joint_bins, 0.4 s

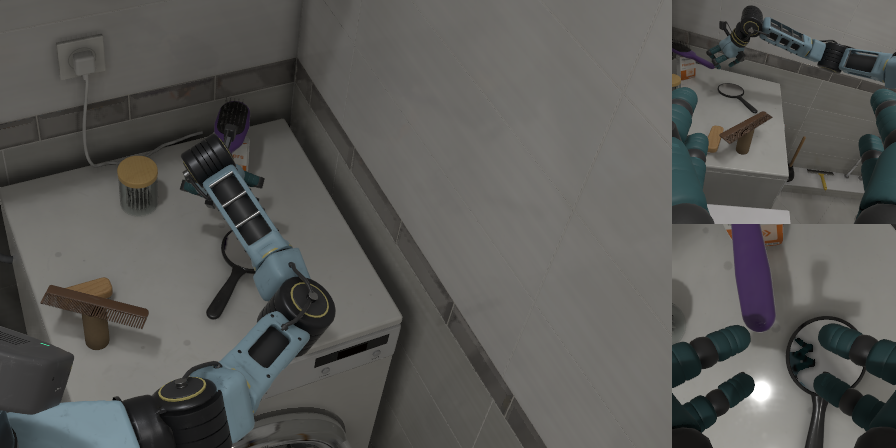R joints 56 57 -45 75 -134 78 -42, 615 -501 133, 41 -32 -85, -61 -79 0, 38, tips 19 -27 111, 19 28 113, -19 28 112, -19 -28 113. L joints 40 29 -13 100 -63 81 -121, 465 71 351, -9 -99 -9, -96 6 28, 112, tips 19 66 131, 19 -66 131, -19 -66 131, -19 66 131. Torso joints 720. Camera -547 -11 1521, 56 -35 -75, -42 -90 11

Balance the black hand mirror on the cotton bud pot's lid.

99 147 135 157 175 153 152 57 128 134 125 128 122 127 128 121 126 128 135 126 128 128 128 128 128 128 128 255 128 128 128 128 128 128 128 128 128 128 128 128 128
